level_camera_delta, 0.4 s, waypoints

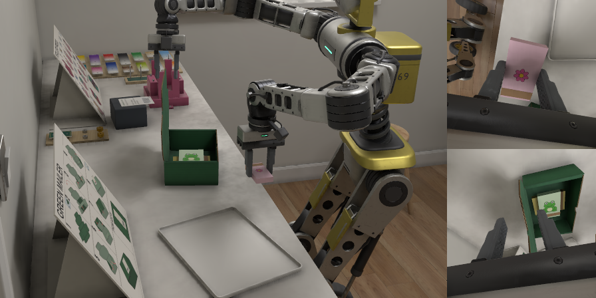R -167 553 1722, -1 96 -27, 100 3 4, 44. L 100 680 1336, -1 100 -1, -96 -1 -29, 44. Base. Camera 792, 1 42 91, 100 -1 0

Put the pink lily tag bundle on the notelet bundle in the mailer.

L419497626501515499492 B500500500
